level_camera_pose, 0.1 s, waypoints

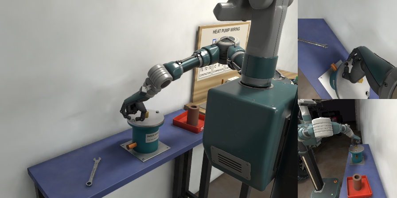R -51 476 936, 2 100 -1, -91 2 42, 10, tips 17 30 106, 18 64 107, 6 44 67, -10 42 59, -22 41 53. Camera 1407, 1 38 93, 100 -2 0
R487619484502600499409502542010t500500500i500500500m500500500r500500500l500500500

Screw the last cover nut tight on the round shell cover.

R487619484501600499400501491010i500501500m500499507r500500505l501499504
